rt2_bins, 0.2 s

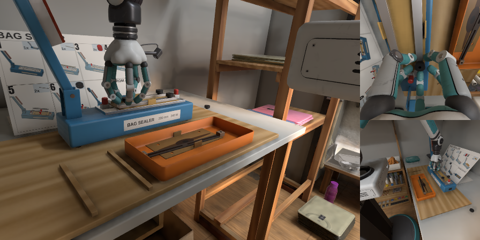R 573 232 113, 0 0 -100, -60 80 0, 36, tips 0 -26 147, 25 -8 147, 15 21 146, -15 21 147, -25 -8 147. Base. Camera 34 494 264, 72 -61 -33, -63 -78 6

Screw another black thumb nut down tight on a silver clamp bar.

0 128 128 128 128 129 209 197 128 128 128 128 128 128 128 128 128 128 128 128 128 128 128 128 128 128
